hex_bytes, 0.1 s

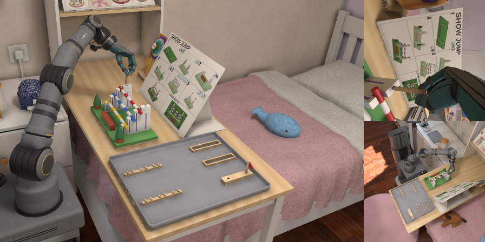R -163 615 1361, 27 82 -51, 88 0 48, 0, tips 13 33 104, 20 44 105, 5 44 106. Base. Camera 796, 4 52 86, 100 -7 0

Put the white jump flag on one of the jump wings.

7F97F880274B7C2817FFF800800800800800800800800800800800800
